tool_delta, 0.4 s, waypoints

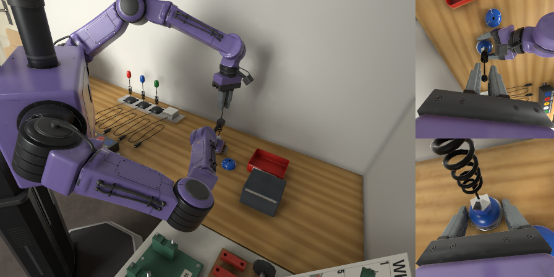R 103 608 815, 33 64 69, 91 0 -43, 71. L 103 412 816, 0 100 0, -84 0 -55, 19. Base. Camera 627, 6 57 82, 99 -11 0

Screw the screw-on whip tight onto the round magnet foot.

R500499500501498500490 L500500499500500495500 B500500500
